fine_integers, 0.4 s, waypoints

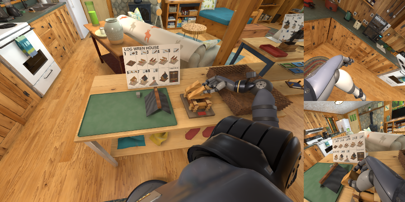R 335 -565 196, 44 67 -60, 88 -47 11, 11, tips 17 28 124, 16 63 126, 7 45 62, -10 43 56, -22 42 50. L 485 384 507, 89 -7 -45, 6 -96 28, 96, tips 15 12 123, 21 -106 124, 4 -106 125, -13 -107 122, -28 -104 102. Base. Head -36 48. Camera 133 -76 622, 53 -37 -76, -58 -81 -1
33456,-56529,19610,-21232,-13476,-11492,1086,1670,2817,12422,1626,6333,12565,659,4474,6239,-1000,4331,5575,-2192,4185,5043,48468,38407,50672,24934,2962,15198,9600,1505,1200,12308,2109,-10567,12423,398,-10621,12530,-1253,-10690,12154,-2813,-10439,10221,0,0,0,-6228,8389

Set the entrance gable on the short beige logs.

31271,-58862,16733,-21121,-13809,-12000,0,1917,4821,11813,1857,4387,11903,655,4477,6231,-1012,4354,5563,-2154,4186,5035,48475,38443,50654,24964,2961,15191,9600,1505,1200,12308,2109,-10567,12423,398,-10621,12530,-1253,-10690,12154,-2813,-10439,10221,22,-12,-3,-6228,8389
